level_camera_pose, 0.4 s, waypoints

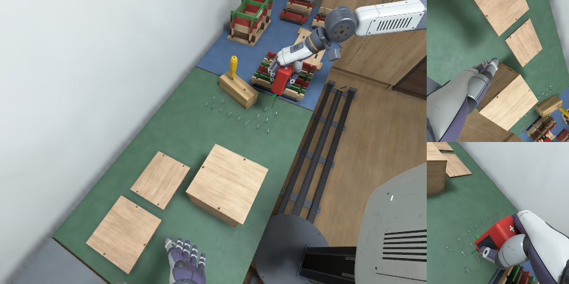R 228 541 538, -3 100 -6, -99 -2 14, 31, tips 32 25 123, 18 74 126, 4 67 124, -13 66 122, -27 68 110. L -53 505 47, 34 26 90, 39 -91 12, 31, tips 56 -103 74, 27 -145 95, 4 -154 102, -18 -145 97, -40 -123 85. Base. Camera 773, -3 88 47, 100 3 0
R557635384497600494401498514031t500500500i500500500m500500500r500500500l500500500 L487626262534526590539409512031t500500500i500500500m500500500r500500500l500500500 B500500500

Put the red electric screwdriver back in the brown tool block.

R534630412494600494408497538016t495536485i502474493m501490496 Li500500501m500501501l500499499
